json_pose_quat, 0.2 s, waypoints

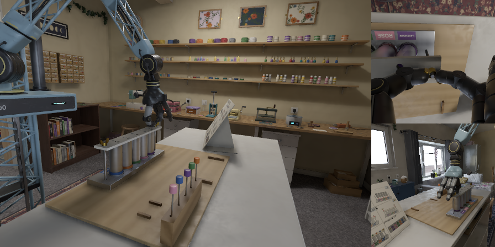R 516 385 162, -1 15 -99, -6 99 15, 10, tips 0 -19 158, 30 107 171, 0 14 160, -30 103 172. Base. Camera 1042 -391 369, -42 88 -21, 90 44 5
{"arm": {"position": [0.516, 0.385, 0.162], "rotation": [0.002, 0.029, -0.997, -0.073], "gripper": 0.010, "thumb": [0.000, -0.019, 0.158], "index": [0.030, 0.107, 0.171], "middle": [0.000, 0.014, 0.160], "ring": [-0.030, 0.103, 0.172]}, "base": [0.000, 0.000, 0.000]}

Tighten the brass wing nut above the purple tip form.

{"arm": {"position": [0.516, 0.385, 0.161], "rotation": [-0.004, -0.053, -0.996, -0.073], "gripper": 0.000, "thumb": [0.000, -0.013, 0.155], "index": [0.030, 0.109, 0.170], "middle": [0.000, 0.005, 0.156], "ring": [-0.030, 0.098, 0.175]}, "base": [0.000, 0.000, -0.001]}
